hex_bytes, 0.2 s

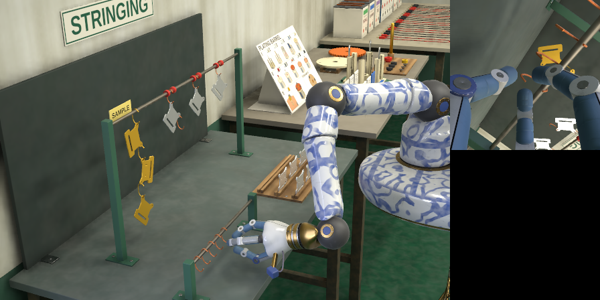R 0 793 1333, -86 31 40, -29 -95 11, 19, tips 0 -18 147, 15 9 147, -16 9 147. Base. Camera 855, -1 38 92, 100 4 0

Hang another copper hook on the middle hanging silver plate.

7C07EF8777F98007B4E6380080E7FA7FA7FC7EF8117F97F4800800800
